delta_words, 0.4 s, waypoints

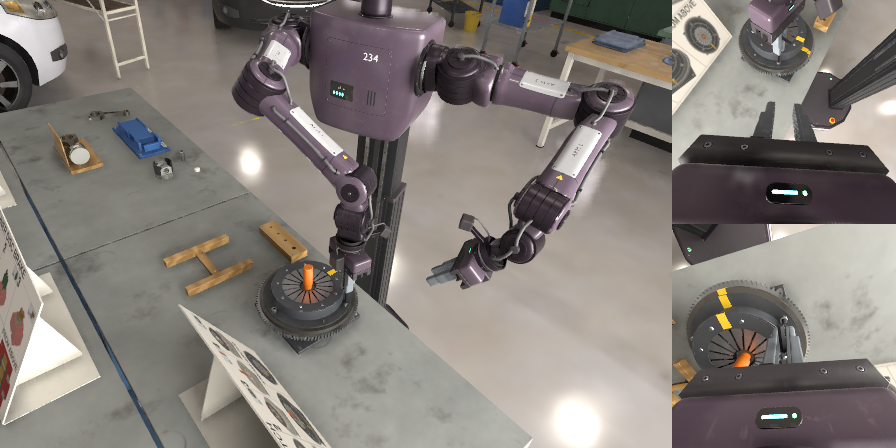R 69 812 821, 1 100 0, 51 0 -86, 6. L 253 699 747, -60 74 31, 46 0 89, 24. Base. Camera 951, 3 61 79, 100 -5 0

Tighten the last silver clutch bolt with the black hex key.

R left 1 down 4 away 1 tipaway 0 close 5 L left 1 down 1 tipaway 0 B500500500
